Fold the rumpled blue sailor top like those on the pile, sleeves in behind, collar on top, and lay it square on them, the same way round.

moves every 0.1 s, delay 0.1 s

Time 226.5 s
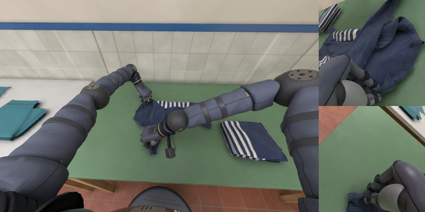C546 R489623302500600500401500513000t516544625i521555627m503549626r488547622l473549609e586540303 L473626377499600500423500564000t515464625i521449626m505448626r487453621l472451609e440564321 E507546

R501480503500507500500 L498497501500496499500
R501480503500508500500 L498497501500496499500
R502481504500509500500 L499496501500496500500
R503481507500510500500 L499497501500496500500
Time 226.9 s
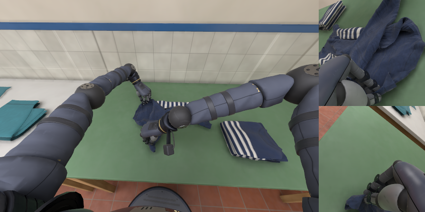C546 R490615304500600500403500524000t516544625i521555627m503549626r488547622l473549609e588536301 L472625377500600499419500559000t515464625i521449626m505448626r487452621l472451609e436564321 E507546

R503481509500513500500 L499498501500497500500
R504482511500515500500 L499498501500497500500
R504482512500515500500 L498498501500497500500
R504482511500515500500e500487496 L498498501500497500500
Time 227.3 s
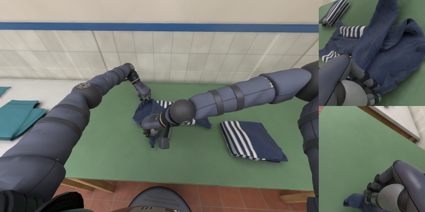C546 R491607308500600500410500543000t516545625i521555627m503549626r488547622l473549609e590532299 L472624378500600499417500555000t515464625i521449626m505448626r487452621l472451609e433563321 E507546

R504482511500515500500 L499498501500497500500
R504482511500515499500i498478490 L499498501500497500500
R504482512500515499500 L499499501500498500500
R503482512500515500500 L499498501500498500500
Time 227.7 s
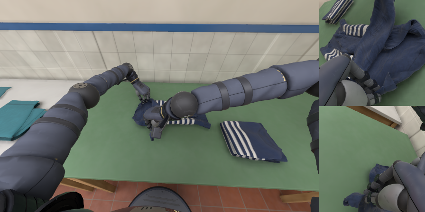C546 R493599313500600500422500562000t515545625i521556627m503549626r488547622l473549609e590527298 L471623378500600499414500552000t515464625i521449626m505448626r487452621l472451609e432563321 E507546

R504482512500515500500 L499498501500497500500
R504482512500515500500 L499498500500497500500
R504483512500516500500 L499499500500497500500
R504485513500516500500 L499499501
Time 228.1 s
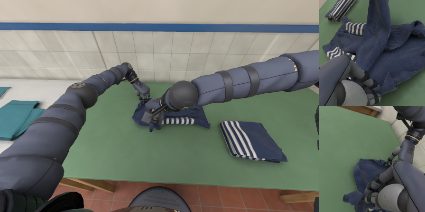C546 R495591319500600500438500579000t515545625i521556627m503549626r488547622l473549609e588522296 L471623378500600499412500548000t515464625i521449626m505448626r487452621l472451609e430563320 E507546

R504487514500515500500 L499499501500498500500
R505488514500515500500 L499499501500498500500
R505489514500515499500e491488497 L499499500500498500500
R505489515500515499500 L499499500501498500500e494495500
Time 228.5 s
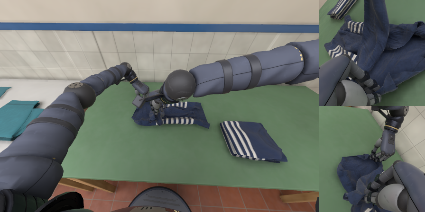C546 R497585325499600500458500591000t515546625i521556627m503549626r488547622l473549609e586518295 L471622379500600499411500546000t515464625i521449626m505448626r487452621l472451609e429563320 E507546

R504488515501515500500 L499499501501498500500
R504488514501515500500 L499499501500498500500
R505489515500515500500 L500500500500498500500
R505489515500516500500 L499499500500498500500
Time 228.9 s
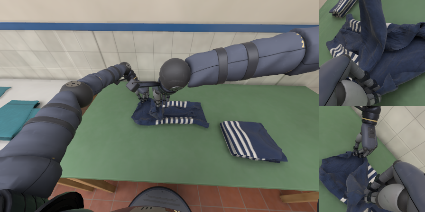C546 R499580331500600500480500598000t516546625i521556627m503549626r488547622l473549609e582514295 L470622379500600500410500543000t515464625i521449626m505448626r487453621l472451609e427561320 E507546

R504489515500516499500 L499499501500498500500
R504488515500515499500 L499499501500498500500
R504488515500515500500 L499499500500498500500
R505489514500515500500 L499499500500498500500
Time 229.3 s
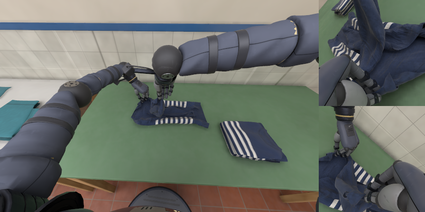C546 R500576337500600500501500600000t516546625i521557627m503549626r488547622l473549609e578512295 L470622379500600500409500540000t515464625i521449626m505448626r487453621l472451609e426561320 E507546

R504491511500512500500 L499499501500498500500
R502494508500508500500
R501497504501504500500
hold
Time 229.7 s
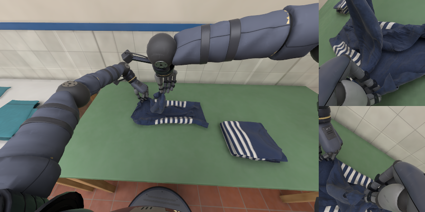C546 R502572342500600499519501598000t516546625i521557627m503549626r488547622l473549609e574510295 L470621380500600500408500538000t515464625i521449626m505448626r487453621l472451609e425561320 E507546

hold
R500499500500500500500
hold
hold
hold
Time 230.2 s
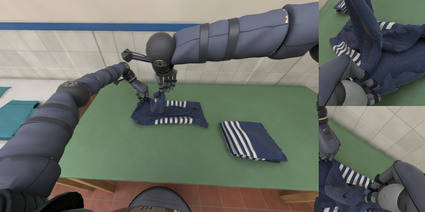C546 R502572343500600500520500598000t516546625i521557627m503549626r488547622l473549609e574510295 L470621380500600500408500538000t515464625i521449626m505448626r487453621l472451609e425561320 E507546

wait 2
R503501501500504500500
R507503503500508500500
R510505504500512500500
R512506505500515500500
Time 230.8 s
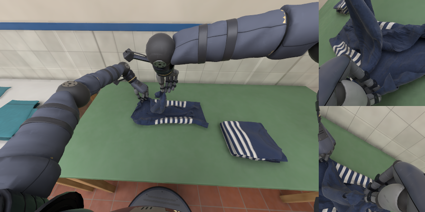C546 R505573344500600500530500595000t516546625i521557627m503549626r488547622l473549609e573510295 L470621380500600500408500538000t515464625i521449626m505448626r487453621l472451609e425561320 E507546

R513506506500516500500
R513506506500517500500
R513507506500517499500
R513507505500517499500
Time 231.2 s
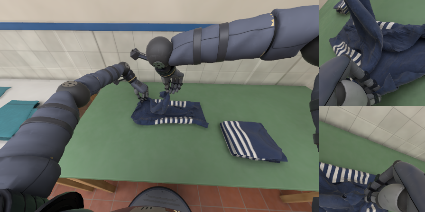C546 R510576347500600500553500585000t516547625i521557627m503549626r488547622l473549609e571511296 L470621380500600500408500538000t515464625i521449626m505448626r487453621l472451609e425561320 E507546

R513506505500516500500e493500501
R513506506500516500500
R514506506500517500500
R514508505500517500500
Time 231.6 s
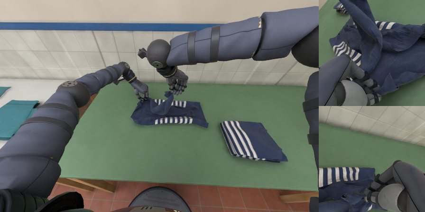C546 R515578349500600500570500571000t516547625i521557627m503549626r488547622l473549609e569511297 L470621380500600500408500538000t515464625i521449626m505448626r487453621l472451609e425561320 E507546

R515509504500516500500
R515510504500516499500
R516511503500517499500
R516512502500517500500
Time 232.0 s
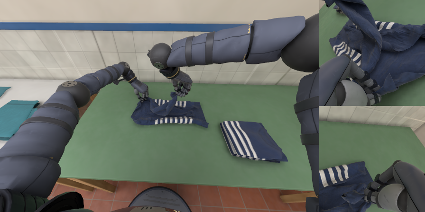C546 R523583351501600500588499548000t516548624i521557627m503549626r488547622l473549609e567515299 L470621380500600500408500538000t515464625i521449626m505448626r487453621l472451609e425561320 E507546

R516511503500517500500
R517511503500517500500
R517512503500516500500
R517512503500516500500
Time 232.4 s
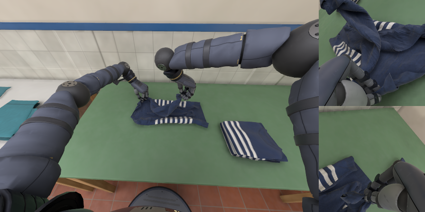C546 R530588352500600500597500524000t516548624i521557627m503548626r488547622l473549609e568519301 L470621380500600500408500538000t515464625i521449626m505448626r487453621l472451609e425561320 E507546

R516512502500517500500
R516511503500516500500
R513509502500513500500
R509506501500509500500
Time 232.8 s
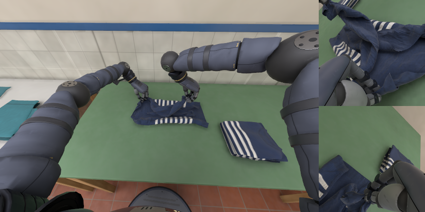C546 R537593354500600500600500501000t516548624i521557627m503548626r488547622l473549609e569523303 L470621379500600500408500538000t515464625i521449626m505448626r487453621l472451609e425561320 E507546

R504503500500505500500
R501501500
hold
hold
hold
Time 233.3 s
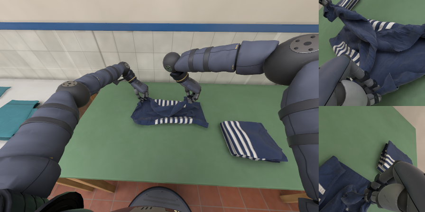C546 R538594354500600500600500497000t516548624i521557627m503548626r488547622l473549609e569524303 L470621379500600500408500538000t515464625i521449626m505448626r487453621l472451609e425561320 E507546

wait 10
R500499500500496499500
R499499501501492498500
R498498501501487498500
R498497500501483497500
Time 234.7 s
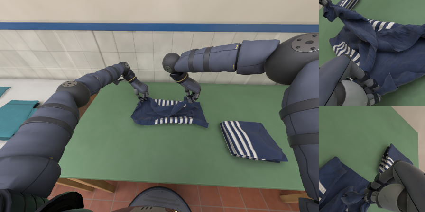C546 R537594354502600501600498506000t516548624i521557627m503548626r488547622l473549609e569523302 L470621379500600499408500538000t515464625i521449626m505448626r487453621l472451609e425561320 E507546

R498497500502482497500
R498497500502481497500
R498498501502481496500e505489494
R498497501502481496500
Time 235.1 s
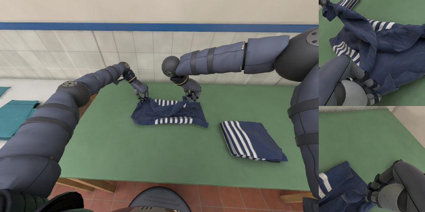C546 R537593354506600504594493533000t516548624i521557627m503548626r488547622l473549609e572519300 L470621380500600499408500538000t515464625i521449626m505448626r487453621l472451609e425561320 E507546

R497497500502482497500
R498498500502482497500e513499496
R498498501502481497500e518504497
R498498501502481497500
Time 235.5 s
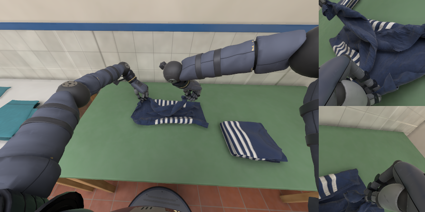C546 R536592355509599509581487558000t516548624i521557627m503549626r488547622l473549609e577518298 L470621380500600500408500538000t515464625i521449626m505448626r487453621l472451609e425561320 E507546

R498497501502482497500
R498497500502482496500
R499497500503481497500
R499498500503481498500
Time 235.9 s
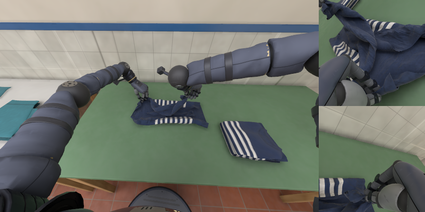C546 R535591355511598514564482575000t515548624i521557627m503549626r488547622l473549609e581517297 L470621380500600499408500538000t515464625i521449626m505448626r487453621l472451609e425561320 E507546

R500498500503482498500
R500499500504482499500
R501500501504482500500
R502500501504482500500
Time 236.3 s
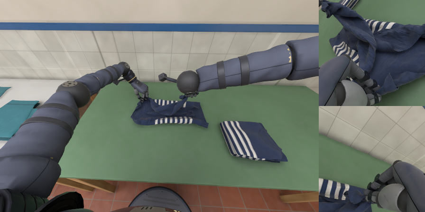C546 R535590356508597523536476590000t515548624i521556627m503549626r488547622l473549609e591516292 L470621380500600499408500538000t515464625i521449626m505448626r487453621l472451609e425561320 E507546

R502499500505481500500
R502499500505481500500
R502500501505482500500
R501500501505482500500
